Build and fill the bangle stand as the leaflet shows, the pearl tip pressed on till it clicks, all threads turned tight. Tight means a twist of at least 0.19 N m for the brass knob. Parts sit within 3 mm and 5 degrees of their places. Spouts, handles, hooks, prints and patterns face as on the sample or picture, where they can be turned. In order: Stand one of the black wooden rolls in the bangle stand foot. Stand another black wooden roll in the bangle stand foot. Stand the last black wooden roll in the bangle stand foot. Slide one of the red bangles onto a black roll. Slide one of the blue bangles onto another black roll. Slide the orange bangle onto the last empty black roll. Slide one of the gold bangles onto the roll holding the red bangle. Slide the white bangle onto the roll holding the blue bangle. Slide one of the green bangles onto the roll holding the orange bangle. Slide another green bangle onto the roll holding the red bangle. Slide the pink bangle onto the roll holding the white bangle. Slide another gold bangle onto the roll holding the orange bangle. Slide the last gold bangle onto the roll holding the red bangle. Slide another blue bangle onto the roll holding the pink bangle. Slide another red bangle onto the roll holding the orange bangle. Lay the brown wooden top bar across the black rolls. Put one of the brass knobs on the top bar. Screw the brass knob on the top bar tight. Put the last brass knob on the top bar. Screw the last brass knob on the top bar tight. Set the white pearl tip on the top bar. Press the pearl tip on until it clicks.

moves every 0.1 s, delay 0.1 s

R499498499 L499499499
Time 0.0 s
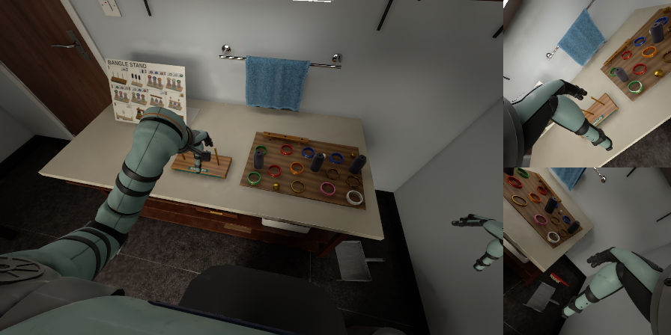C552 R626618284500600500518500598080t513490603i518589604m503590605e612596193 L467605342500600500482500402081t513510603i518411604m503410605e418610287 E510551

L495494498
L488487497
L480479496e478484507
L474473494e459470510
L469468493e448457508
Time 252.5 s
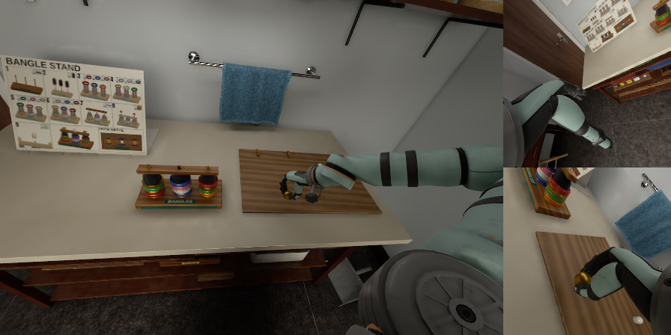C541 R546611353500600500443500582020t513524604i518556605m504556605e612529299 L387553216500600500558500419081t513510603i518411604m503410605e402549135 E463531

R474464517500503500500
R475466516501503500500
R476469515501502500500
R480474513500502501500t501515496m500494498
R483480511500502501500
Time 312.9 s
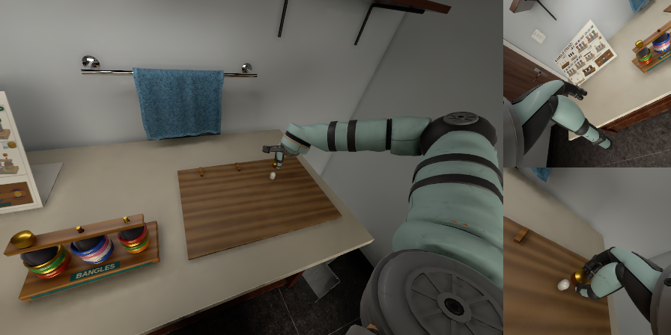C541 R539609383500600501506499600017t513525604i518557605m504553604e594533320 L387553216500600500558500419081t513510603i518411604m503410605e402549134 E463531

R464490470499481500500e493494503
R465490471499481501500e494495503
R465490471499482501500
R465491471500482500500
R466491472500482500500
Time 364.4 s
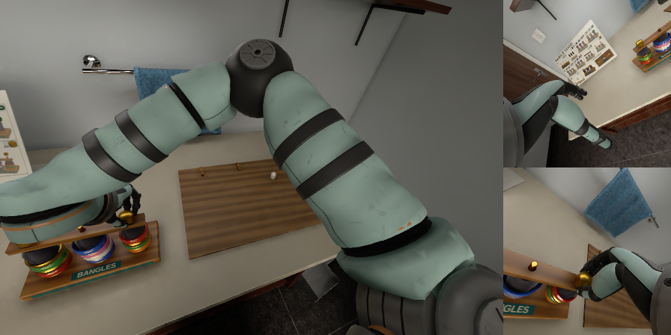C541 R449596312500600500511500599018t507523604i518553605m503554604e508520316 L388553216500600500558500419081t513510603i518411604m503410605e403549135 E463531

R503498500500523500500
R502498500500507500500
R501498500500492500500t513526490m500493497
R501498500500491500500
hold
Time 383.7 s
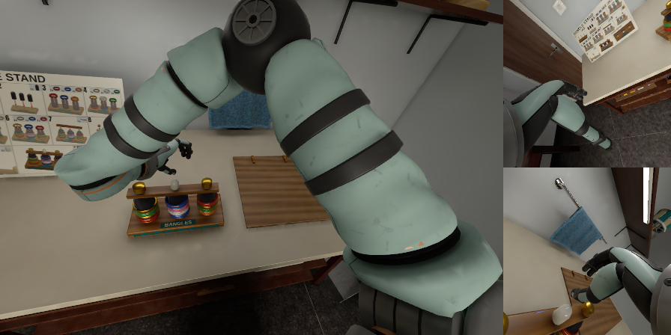C541 R468583344521588542540453579036t513515604i518564605m503564605e508509310 L388553216500600500558500419081t513510603i518411604m503410605e403549134 E463531

Rt539530490i503538492m500528502
Rt542547476i504545484m500546494
Rt523556464i503538481m500550483
Rt497550464i502524482m500534484
Rt491530477
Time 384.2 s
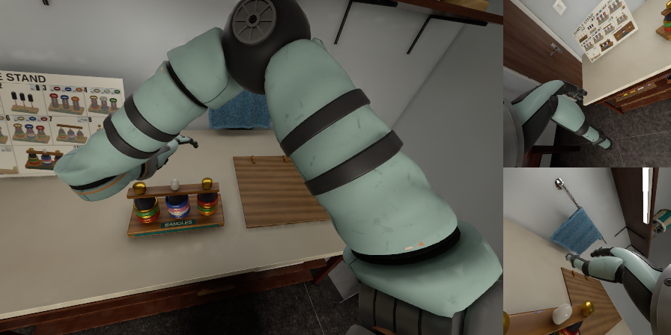C541 R468583344521588542540453579039t561556585i521608593m503607602e508509310 L388553216500600500558500419081t513510603i518411604m503410605e403549134 E463531

Rt488514490m500509492
Rt493504499i500502497m500506493
R501503500t495502500
R501512499
R501521499
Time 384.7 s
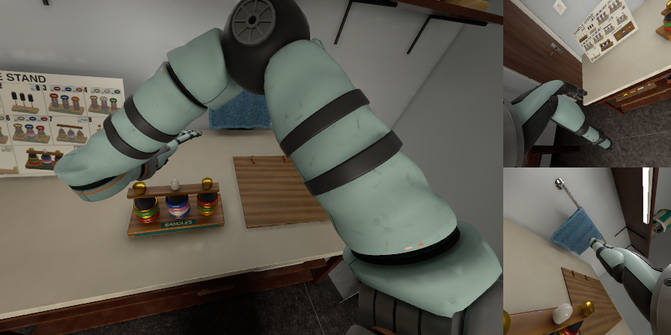C541 R468584344521588542540453579025t548586563i522620582m503628586e508509310 L388553216500600500558500419081t513510603i518411604m503410605e403549135 E463531

R500527499
R500530499
R501531498
R501527498
R501520499
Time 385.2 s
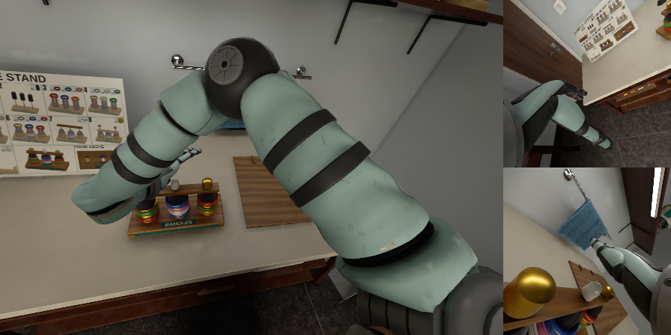C541 R468599343521588542541453578025t547587562i522620581m503629585e502520312 L388553216500600500558500419081t513510603i518411604m503410605e403549135 E463531

R502513499
R502508499
R501505500500500500500
R501504500
R501505500
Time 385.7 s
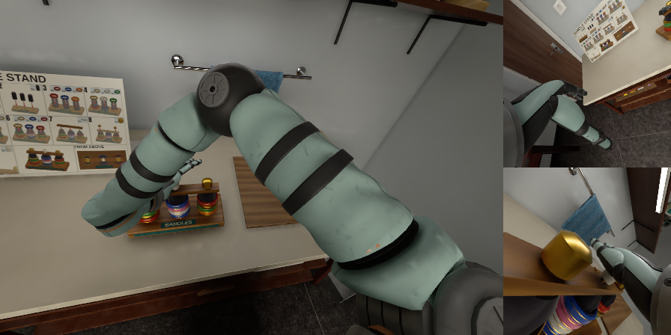C541 R468607343521588542541453579025t547587562i522620581m503629585e500526313 L388553216500600500558500419081t513510603i518411604m503410605e403549135 E463531

R501507501
R501507501
R502504500
hold
hold
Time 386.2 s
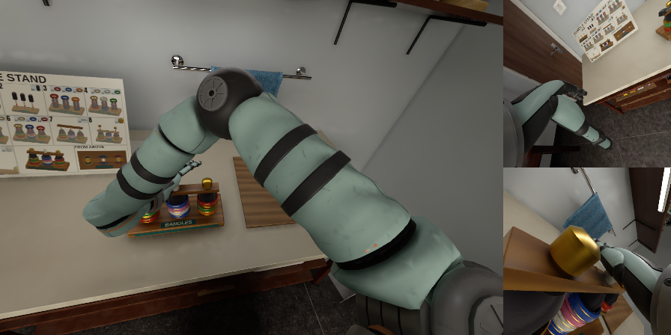C541 R467608343521589541540454579025t547587562i522620581m503629585e500527313 L388553216500600500558500419081t513510603i518411604m503410605e403549135 E463531

R503504500
R504506500
R504507500
hold
R504507501
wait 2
R504509501
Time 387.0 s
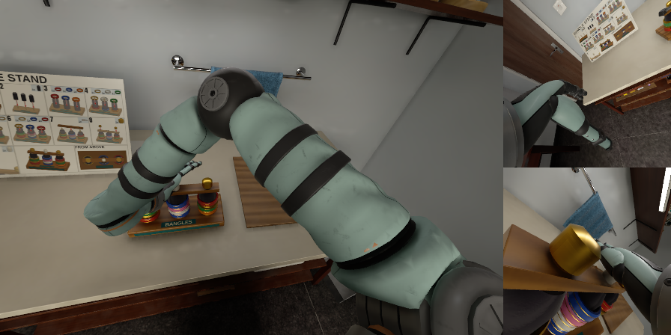C541 R468609344521589540540454579025t547587562i522620581m503629585e500527314 L388553216500600500558500419081t513510603i518411604m503410605e403549135 E463531

R505510501
R506511501
R506513502
hold
hold
hold
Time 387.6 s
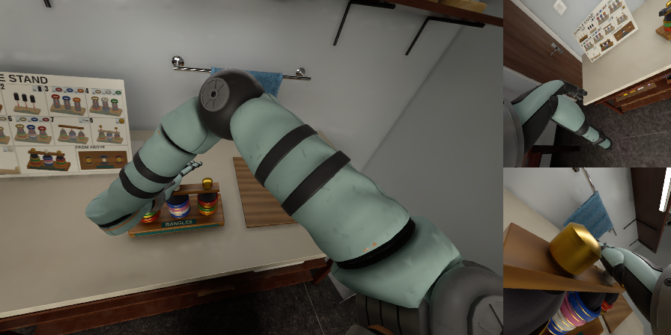C541 R468609344521589540540455580025t547587562i522620581m503629585e500528315 L388554216500600500558500419081t513510603i518411604m503410605e403549136 E463531

R503496501502500500500e501498500
R502480499501500500500e505486499
R501466497501500501500
R503458491
R507459481
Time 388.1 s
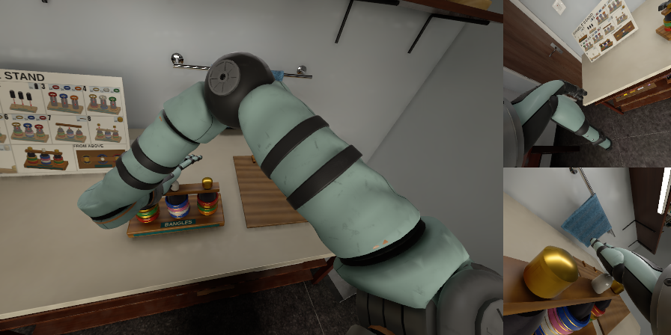C541 R468601342522590539541456580025t547587562i522620581m503629585e503521313 L388553216500600500558500419081t513510603i518411604m503410605e403549134 E463531

R510462475
R510471473
R510479475
R508485480
R506489485
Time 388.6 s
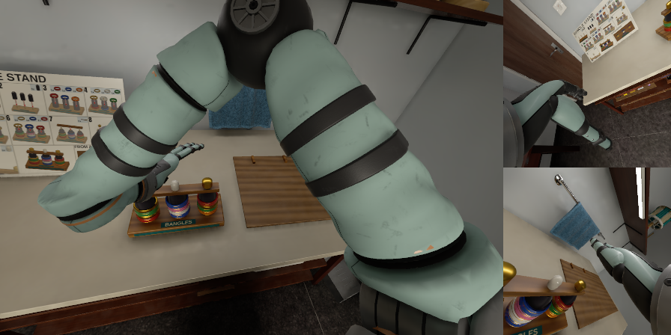C541 R472583331521589540541455579025t547587562i522620581m503629585e507506307 L388553216500600500558500419081t513510603i518411604m503410605e403549135 E463531

R504494492
hold
hold
hold
hold
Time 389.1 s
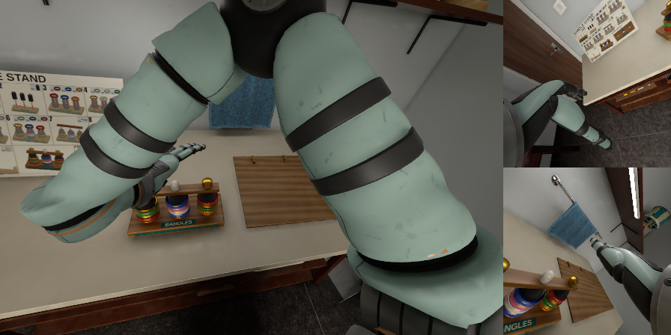C541 R474581327521589540541455579025t547587562i522620581m503629585e508503305 L388553216500600500558500419081t513510603i518411604m503410605e403549135 E463531

hold
R501500499
hold
hold
hold
hold
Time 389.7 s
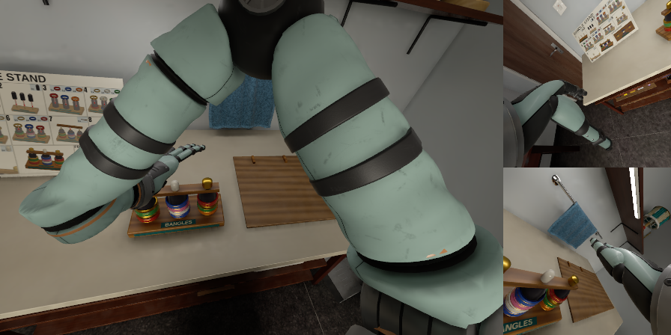C541 R473581326522589540541455579025t547587562i522620581m503629585e507503305 L388553216500600500558500419081t513510603i518411604m503410605e403549135 E463531

hold
hold
hold
hold
hold
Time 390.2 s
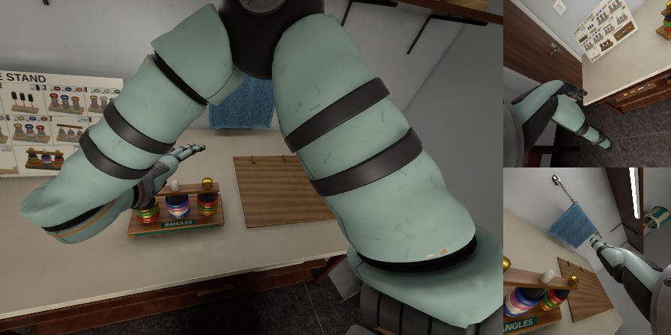C541 R473581326522589540541455579025t547587562i522620581m503629585e507503305 L388553216500600500558500419081t513510603i518411604m503410605e403549135 E463531

done
